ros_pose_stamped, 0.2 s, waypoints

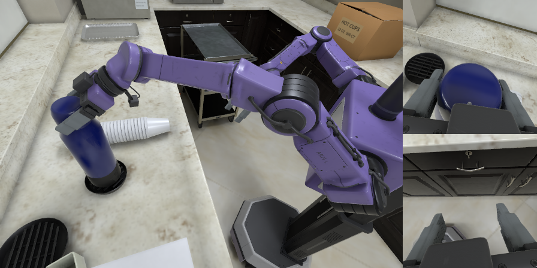R 469 -14 79, 33 46 -82, 81 -58 0, 77. L 732 479 301, 53 66 -53, 78 -62 1, 78. Camera 302 627 636, 29 -61 -74, -86 -50 7
right_pose: {position: {x: 0.4692, y: -0.0145, z: 0.0790}, orientation: {x: -0.848, y: -0.438, z: -0.268, w: 0.136}}
right_gripper: {position: 0.0770}
left_pose: {position: {x: 0.7317, y: 0.4791, z: 0.3014}, orientation: {x: -0.787, y: -0.380, z: -0.440, w: 0.208}}
left_gripper: {position: 0.0784}

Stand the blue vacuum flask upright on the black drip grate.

right_pose: {position: {x: 0.4690, y: -0.0137, z: 0.0786}, orientation: {x: -0.851, y: -0.432, z: -0.265, w: 0.135}}
left_pose: {position: {x: 0.7315, y: 0.4789, z: 0.3021}, orientation: {x: -0.788, y: -0.379, z: -0.438, w: 0.209}}
left_gripper: {position: 0.0940}
